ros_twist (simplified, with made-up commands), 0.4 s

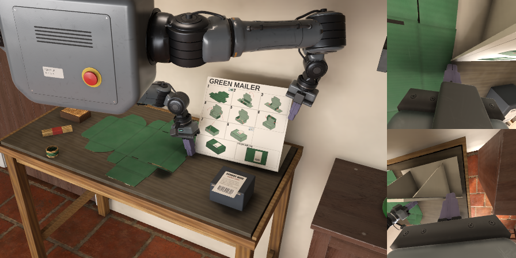R 469 -521 223, 6 22 -97, -23 -95 -22, 0. L 423 -164 33, -3 -26 -97, -31 -92 25, 0. Base. Camera -844 -468 927, 83 19 -52, 24 -97 2

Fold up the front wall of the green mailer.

right_twist: {linear: {x: -0.002, y: 0.007, z: 0.000}, angular: {x: 0.01, y: 0.02, z: 0.02}}
right_gripper: {position: 0.000}
left_twist: {linear: {x: -0.005, y: 0.006, z: -0.013}, angular: {x: -0.03, y: 0.00, z: 0.02}}
left_gripper: {position: 0.005}
cmd_vel: {linear: {x: 0.000, y: 0.000}, angular: {z: 0.000}}
